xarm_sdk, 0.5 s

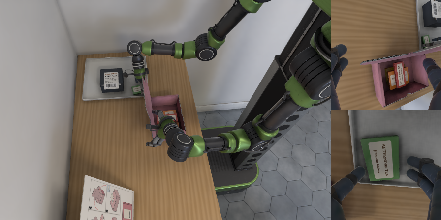R 560 -235 31, 0 0 -100, 15 -99 0, 66, tips 0 -42 145, 12 41 147, -12 41 147. L 536 121 204, 40 -44 -80, -21 -90 38, 121, tips 0 70 145, 12 -68 146, -12 -68 146. Base. Camera 589 595 1123, -11 -52 -85, -99 14 4
right.set_servo_cartesian([560.4, -235.3, 30.7, -179.8, 0.1, 8.4])
right.set_gripper_position(443)
right.move_thumb(0.0, -42.0, 145.0)
right.move_index(11.5, 40.8, 146.6)
right.move_middle(-11.5, 40.8, 146.7)
left.set_servo_cartesian([535.5, 121.4, 204.4, 154.4, -27.0, -1.2])
left.set_gripper_position(813)
left.move_thumb(0.0, 69.5, 145.1)
left.move_index(11.5, -67.8, 146.4)
left.move_middle(-11.5, -68.4, 146.2)
base.move(0.0, 0.0, 0.0)

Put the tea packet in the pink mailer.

right.set_servo_cartesian([561.1, -242.7, 20.7, -179.8, 0.0, 8.4])
right.set_gripper_position(446)
right.move_thumb(0.0, -42.2, 145.0)
right.move_index(11.5, 41.1, 146.6)
right.move_middle(-11.5, 40.5, 146.7)
left.set_gripper_position(810)
left.move_thumb(0.0, 69.1, 144.9)
left.move_index(11.5, -68.1, 146.3)
left.move_middle(-11.5, -68.4, 146.0)
